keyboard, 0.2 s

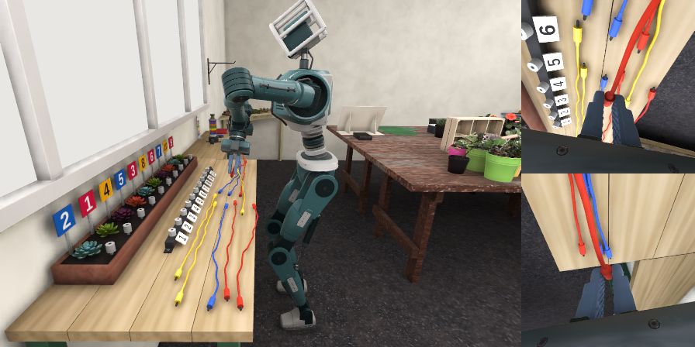R -111 338 1475, -17 90 41, -97 -9 -22, 12. L -106 347 1028, -11 90 -42, 99 10 -5, 12. Base. Camera 466, 0 33 94, 100 -1 0

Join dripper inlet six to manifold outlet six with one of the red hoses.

R> a31 r24 s23 k7 e3 x11 L> a28 r20 s9 i7 q3 j2 x12
